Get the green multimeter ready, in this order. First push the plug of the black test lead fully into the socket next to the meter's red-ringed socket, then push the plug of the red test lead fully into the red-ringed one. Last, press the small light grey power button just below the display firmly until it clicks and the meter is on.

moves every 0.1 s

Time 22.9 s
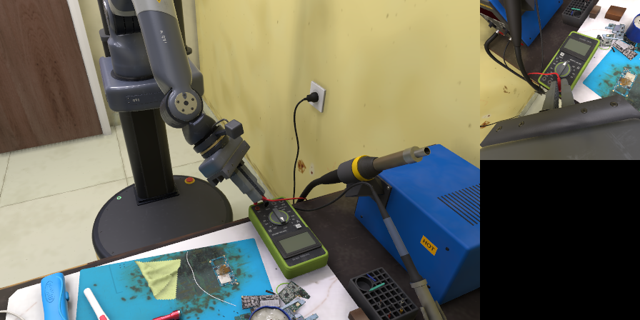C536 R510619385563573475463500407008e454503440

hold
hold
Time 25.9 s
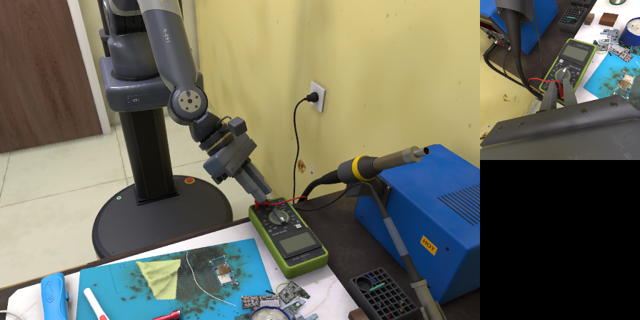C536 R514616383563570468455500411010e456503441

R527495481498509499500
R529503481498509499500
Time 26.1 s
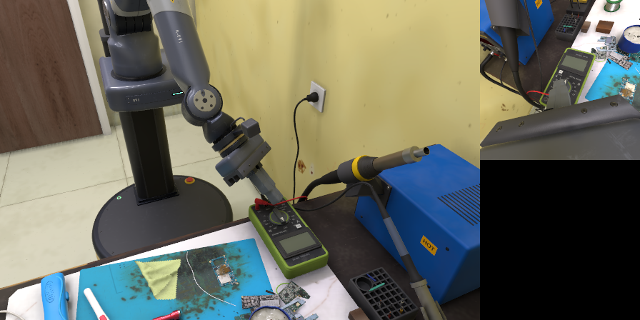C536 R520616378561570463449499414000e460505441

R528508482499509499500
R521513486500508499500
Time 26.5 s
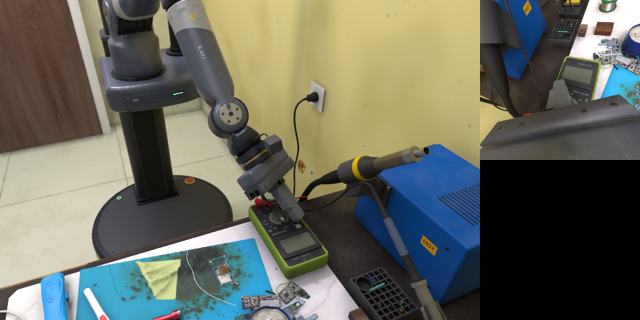C536 R529622373558569456440500420000e467512440

R505507497501503500500
R501503499500502500500
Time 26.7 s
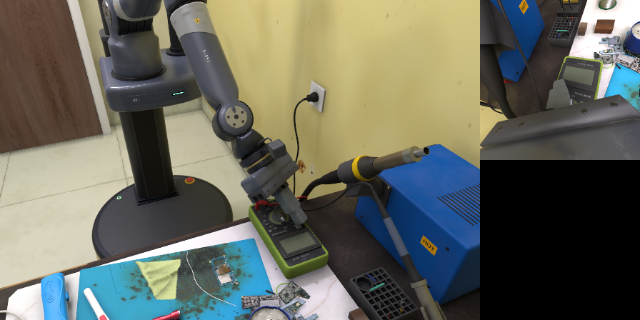C536 R530623372557570456438501422000e469514440

hold
R499499501
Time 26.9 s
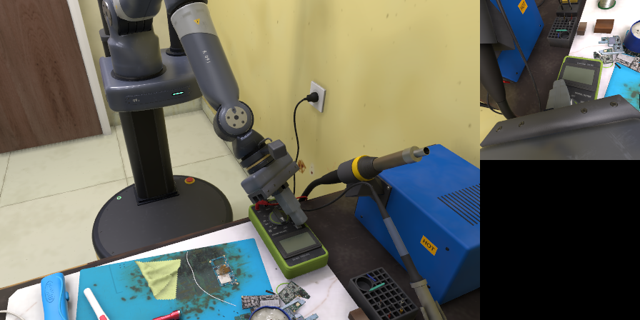C536 R530623372556570455438500422000e469514440

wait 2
R499501500
R499502500
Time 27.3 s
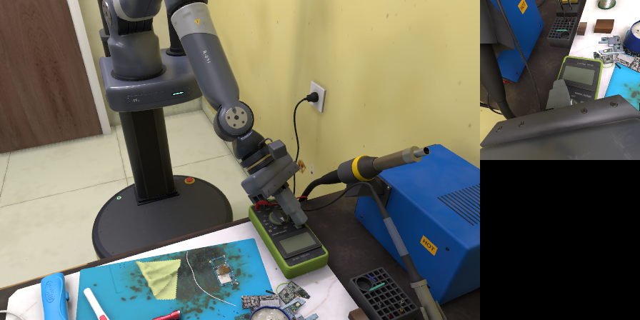C536 R530624372556570455438500422000e469515440

R499503500
R499503500
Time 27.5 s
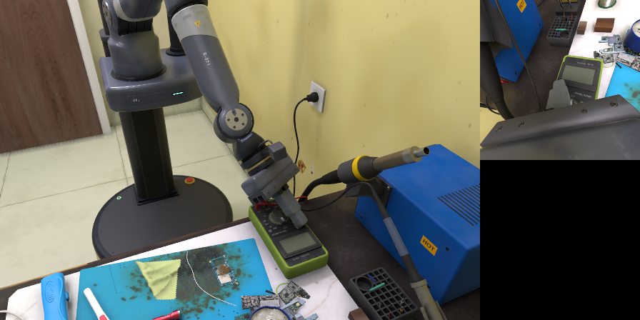C536 R530625372556570455438500422000e469515439

R499504501
R499504501
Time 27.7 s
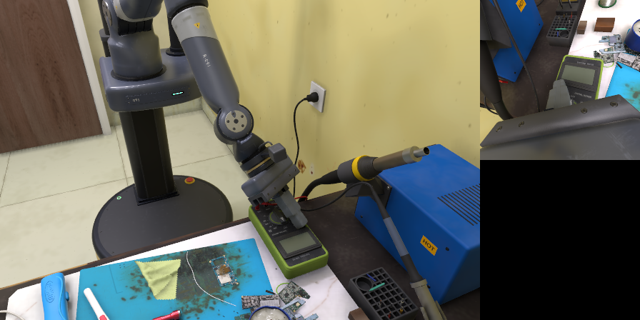C536 R530625372556569455438500422000e469516439

R499499501
hold
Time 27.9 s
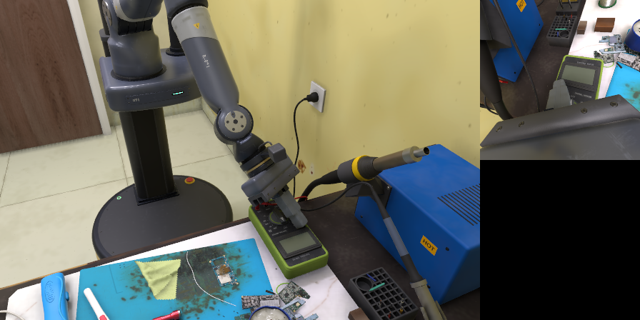C536 R530625372556569455438500422000e469516439

hold
hold
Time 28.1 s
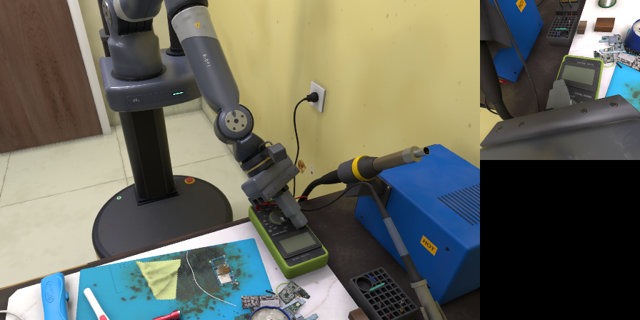C536 R530625372556570455438500422000e469516439

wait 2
R499496501
R499491501
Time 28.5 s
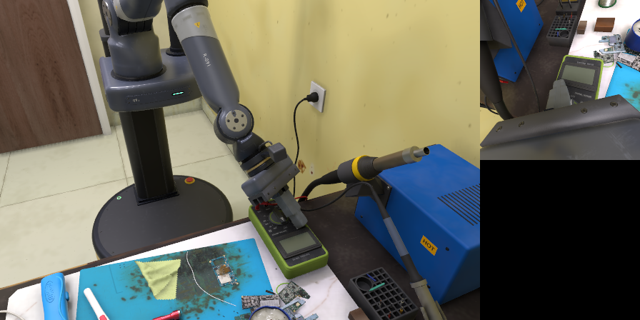C536 R530624372556570455438500422000e469515440

R497484502
R494478505500500500540
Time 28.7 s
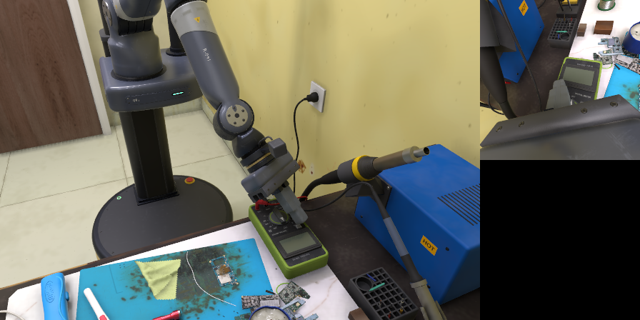C536 R530621372556570455438500422000e468513441

R486474511499498498540
R478474517498495497540
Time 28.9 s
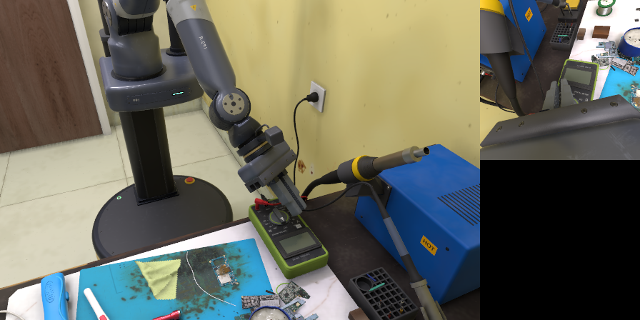C536 R527616375557569456439500421012e466508443

R471473522497494497540
R469473525497494496540
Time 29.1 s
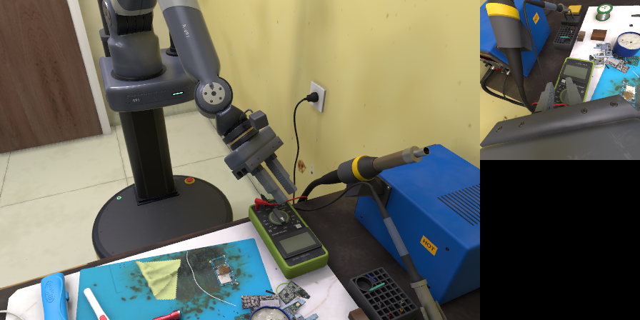C536 R521610379561567457442500419030e461501445

R470475523498494496540
R474479520498495497540
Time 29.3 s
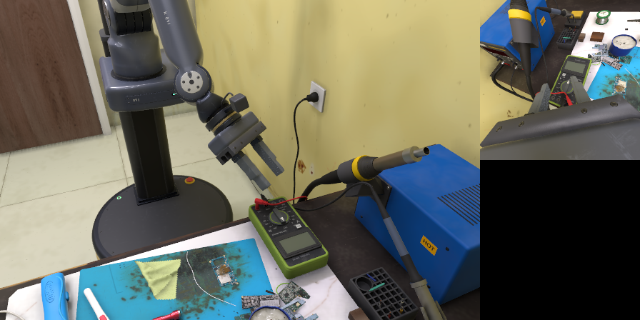C536 R515605384565564458445500416048e456495447

R480484517499496498540
R485488513499497498540
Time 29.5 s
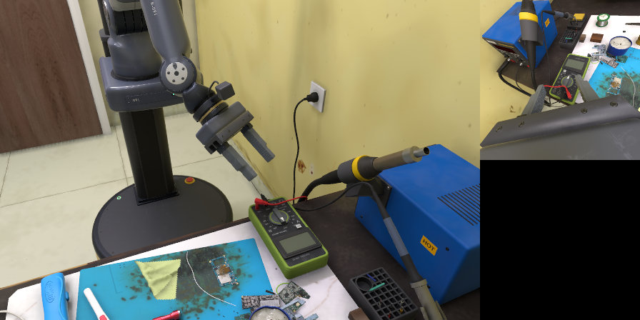C536 R510601388567562459448500415066e452492450

R492493507499498499540
R496498502500499500535
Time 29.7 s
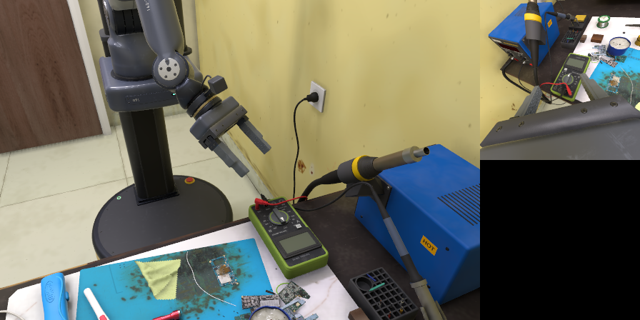C536 R508600390568561460449500414084e451490450

hold
hold
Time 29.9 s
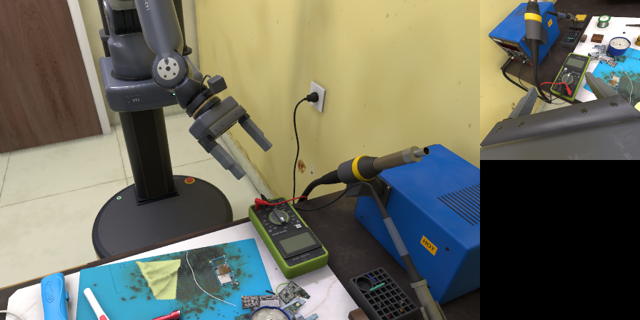C536 R508600390568562460450500414102e450490450

R500499501
hold
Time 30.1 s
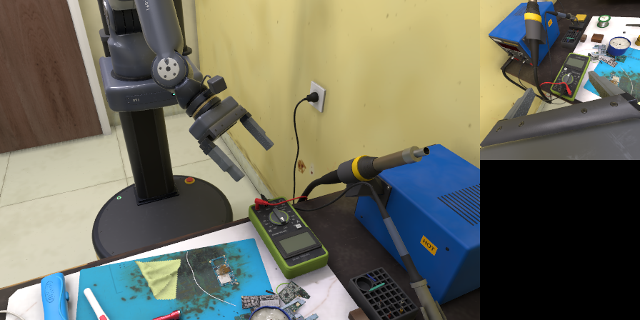C536 R508600390568562460450500414110e450490450

hold
hold
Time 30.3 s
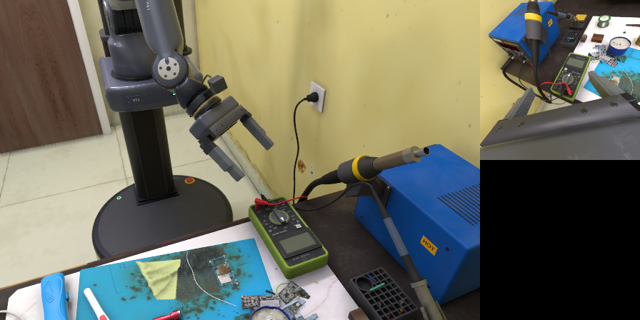C536 R508600390568562460450500414110e450490450

hold
hold
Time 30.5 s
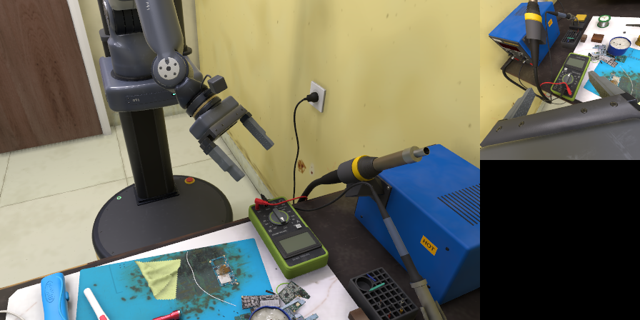C536 R508600390568562460450500414110e450490450

hold
hold
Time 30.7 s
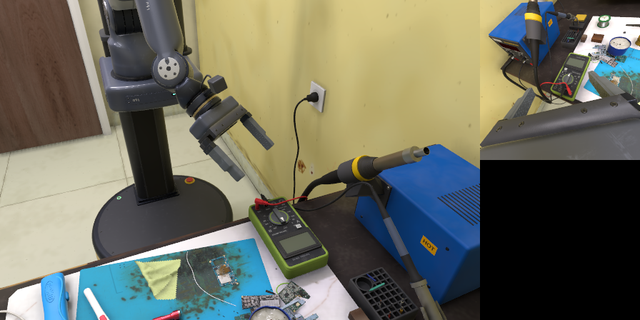C536 R508600390568562460450500414110e450490450

done
